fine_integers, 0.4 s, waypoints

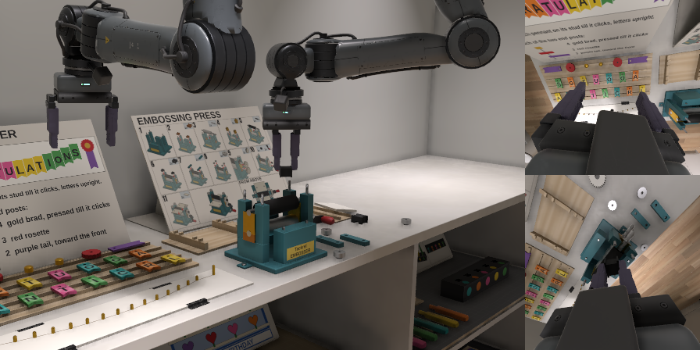R 201 -100 191, 0 -1 -100, -68 -74 0, 24. L 400 246 252, 10 0 -99, -29 -96 -3, 94. Base. Camera -635 790 413, 70 -69 -20, -70 -71 1
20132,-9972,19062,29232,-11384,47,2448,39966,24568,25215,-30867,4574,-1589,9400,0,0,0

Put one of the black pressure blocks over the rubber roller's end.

19407,-922,18413,31426,-1194,-107,21,39986,24589,25265,-30876,4574,-1596,9400,-2,15,-1
